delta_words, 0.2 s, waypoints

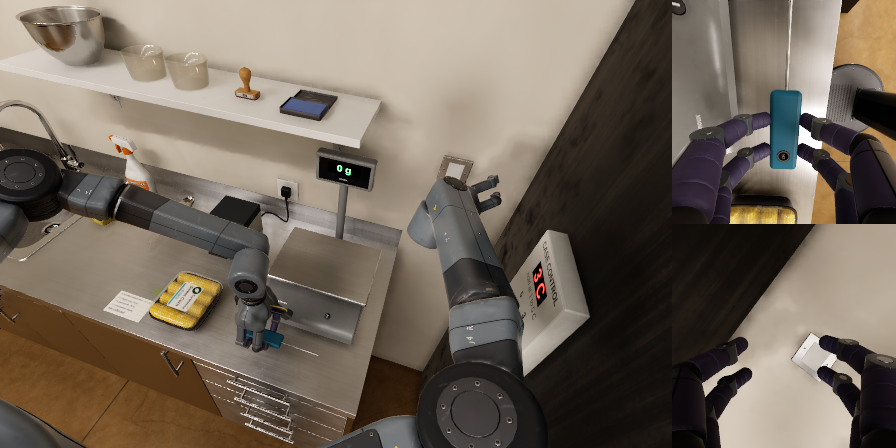R 387 522 688, 62 24 75, -69 61 38, 89, tips 22 -54 176, 22 54 176, -22 54 176, -22 -54 176. L -150 848 447, 1 100 0, -30 0 -95, 33, tips 22 27 175, 22 -25 175, -22 -26 175, -22 26 175. Camera 938, 4 69 72, 100 -6 0

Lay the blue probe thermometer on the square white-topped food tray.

R right 0 tipaway 0 open 1t500500500i500500500m500501500r500500500 L left 88 up 20 away 43 tipleft 1 close 15t500488496i500518494m500519494r500481494
